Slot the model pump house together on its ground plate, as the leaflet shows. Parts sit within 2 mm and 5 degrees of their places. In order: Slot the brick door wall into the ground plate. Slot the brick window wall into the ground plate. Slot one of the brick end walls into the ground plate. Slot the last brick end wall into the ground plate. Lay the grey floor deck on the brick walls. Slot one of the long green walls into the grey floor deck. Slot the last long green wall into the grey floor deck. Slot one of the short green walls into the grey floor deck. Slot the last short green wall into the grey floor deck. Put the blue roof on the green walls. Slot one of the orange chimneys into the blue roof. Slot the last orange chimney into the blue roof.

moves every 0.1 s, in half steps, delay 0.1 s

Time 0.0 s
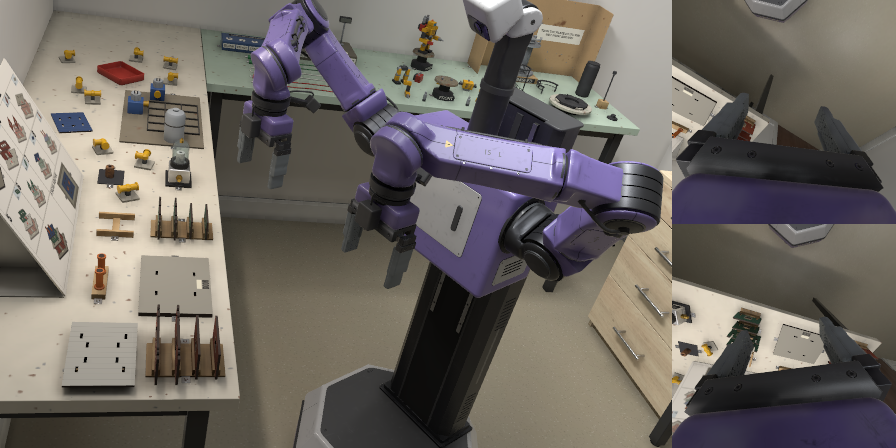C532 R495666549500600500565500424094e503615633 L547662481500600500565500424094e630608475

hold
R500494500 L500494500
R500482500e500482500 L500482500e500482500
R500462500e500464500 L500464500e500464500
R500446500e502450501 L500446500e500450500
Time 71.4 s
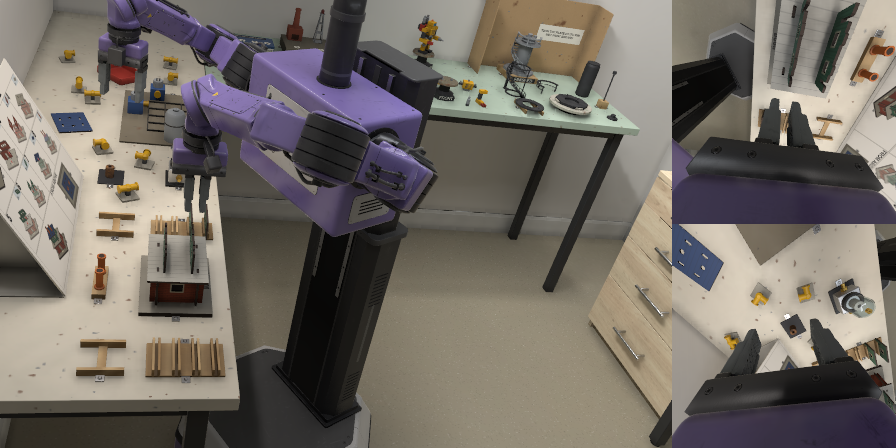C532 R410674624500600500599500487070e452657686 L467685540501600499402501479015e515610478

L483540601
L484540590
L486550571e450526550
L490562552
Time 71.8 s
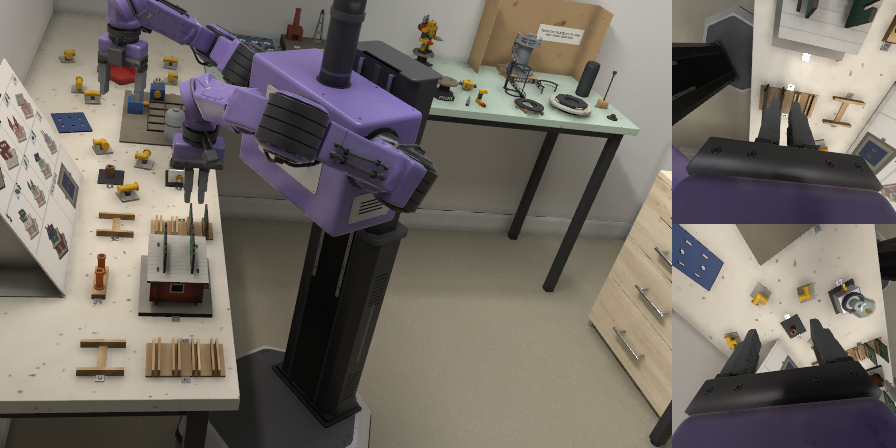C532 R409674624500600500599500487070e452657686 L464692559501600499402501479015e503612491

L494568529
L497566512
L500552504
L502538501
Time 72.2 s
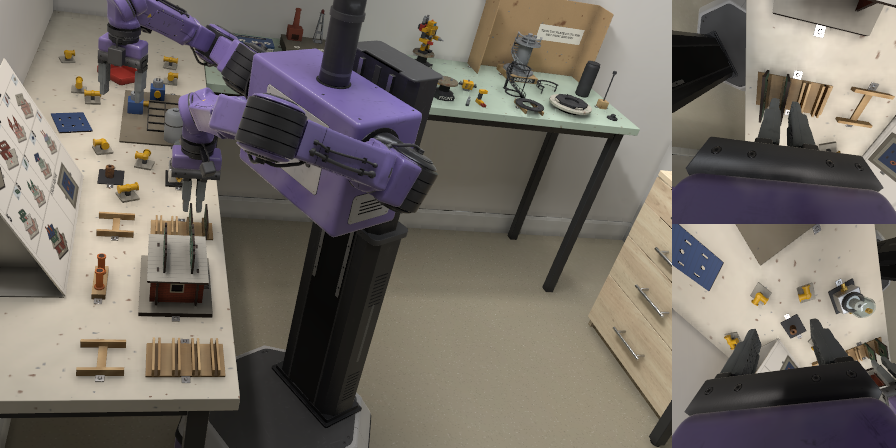C532 R409674624500600500599500487070e452657686 L463705564501600500402501478015e498618495

L500520500
hold
hold
L501500498
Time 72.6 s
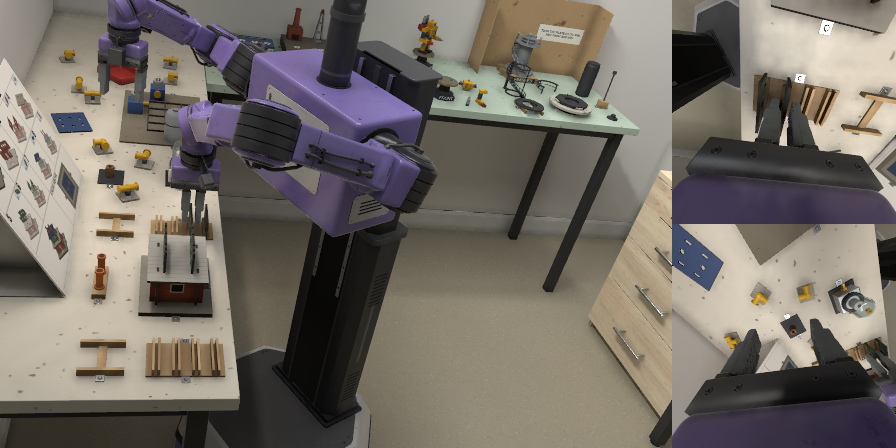C532 R410674624500600500599500487070e452657686 L463708564500600500402500479015e497619496

hold
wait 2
L500500500500500500485
hold
hold
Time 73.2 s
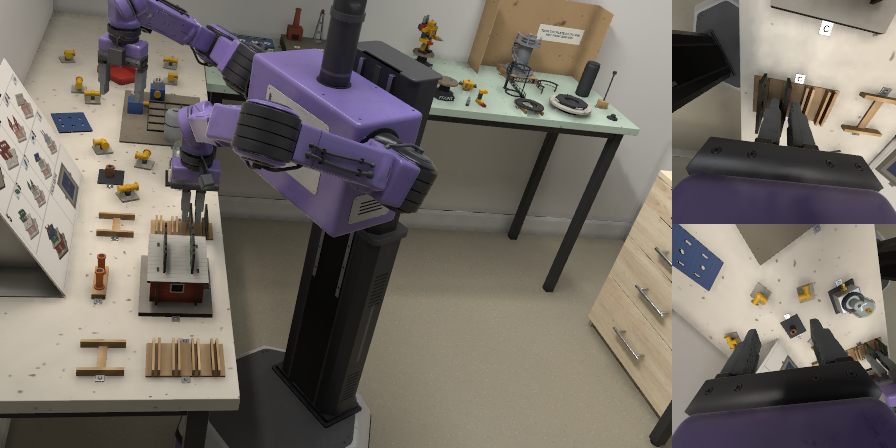C532 R410674624500600500599500487070e452657686 L463708564500600500402500479003e497619496

hold
L500496500e501506494
L500484500
L501464498
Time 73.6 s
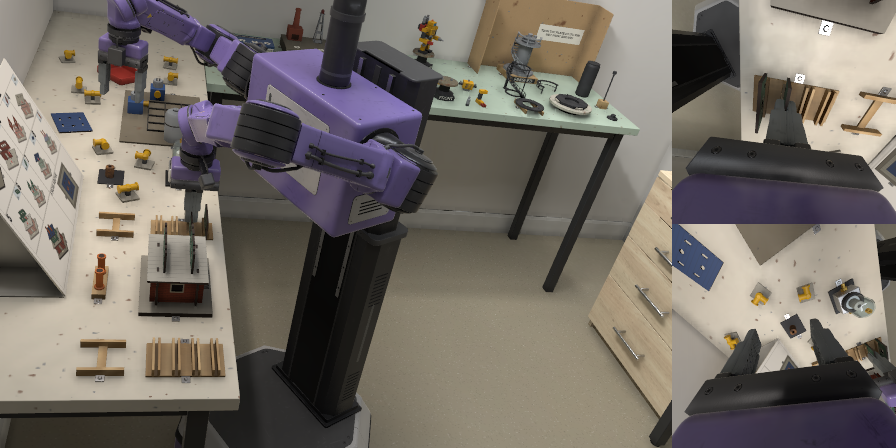C532 R410674624500600500599500487070e452657686 L463707564500600500402500478003e497619495

L501434494500496500500
L503414488500490500500
L502410473500478500500e538450478
L503422463500470500500e541456473
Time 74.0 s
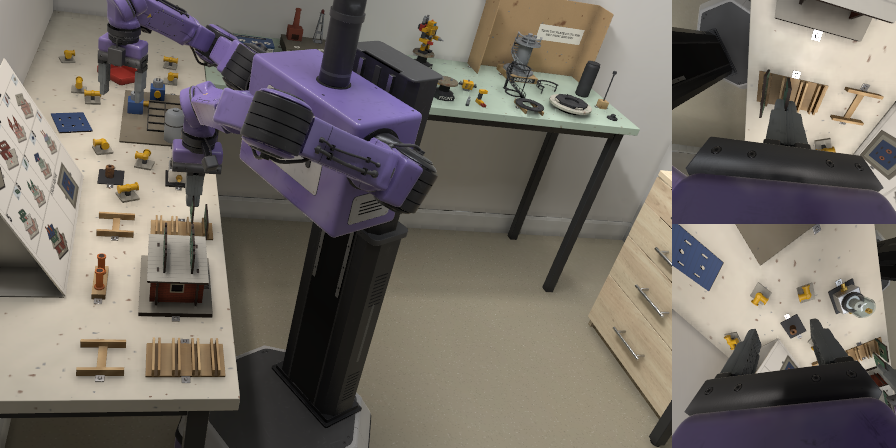C532 R410674624500600500599500487070e452657686 L463693562500600500404500472003e503611493

L504444454500464500500
L504460449500460500500
L504470449500458500500
L504472449500458500500
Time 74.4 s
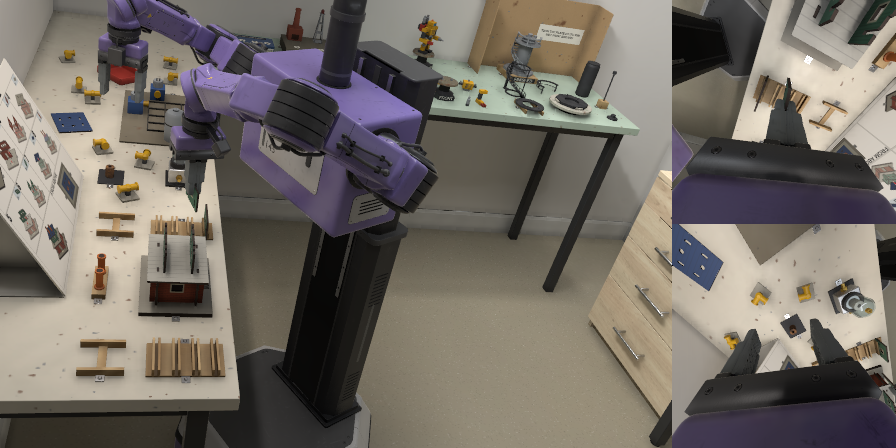C532 R410674624500600500599500487070e452657686 L464685553499600500414500449003e511604488

L505472447499460497500e541478478
L504472446499460497500e541480478
L504472446500458500500e543480479
L505472447500458500500e543478481
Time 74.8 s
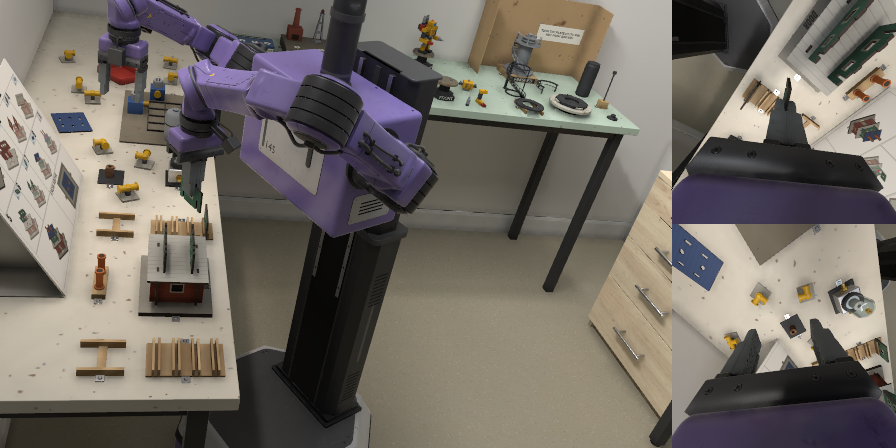C532 R409674624500600500599500487070e452657686 L464679543500600500430500428003e519600483

L505472447500458500500e544478484
L505472447498458499500e542480488
L504472446498458499500
L503472448500460500500
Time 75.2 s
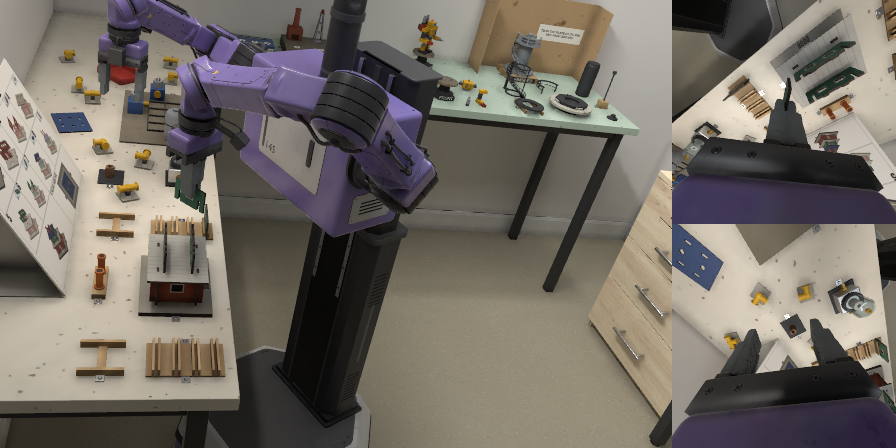C532 R410674624500600500599500487070e452657686 L465674533500600500452500412003e527596481

L504470449500460500500
L505472447500460500500
L505472447500458500500
L504472446500458500500
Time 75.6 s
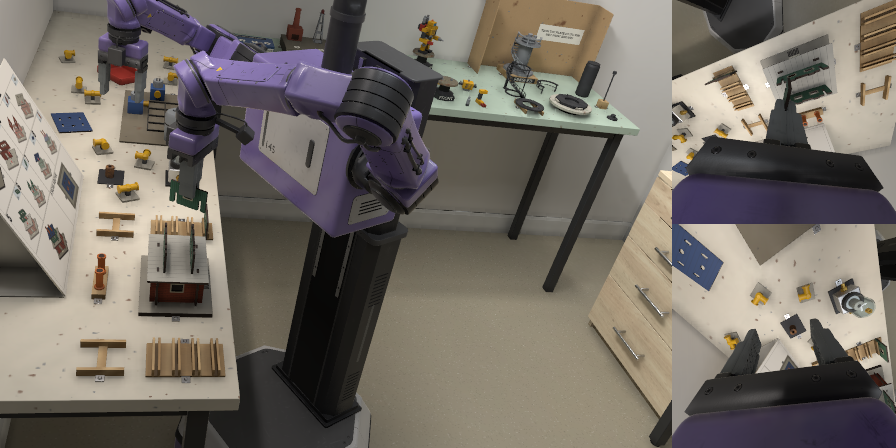C532 R410674624500600500599500487070e452657686 L466669524500600501477501403003e535593479

L504470446498458499500e534488497
L504472449498460499500e531492495
L505480452498462499500
L503494455500464500500
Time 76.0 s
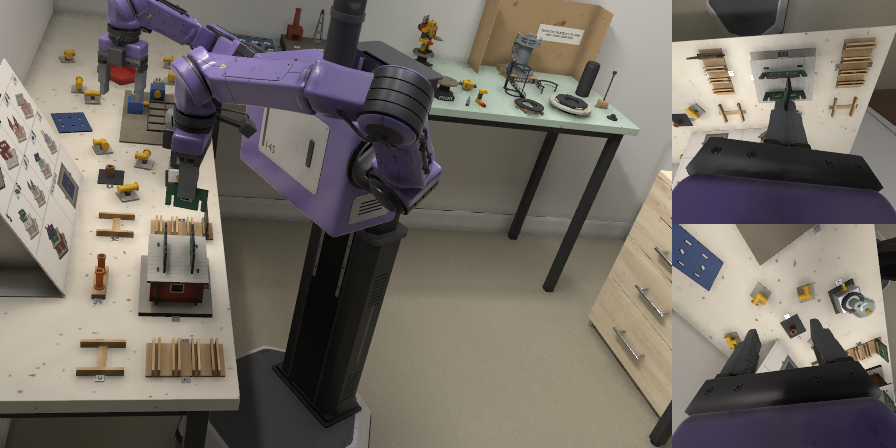C532 R410674624500600500599500487070e452657686 L467664514500600500503500400003e541591478

L503522460500468500500
L503550467500474500500
L501566478500484500500
L502564489e485518486
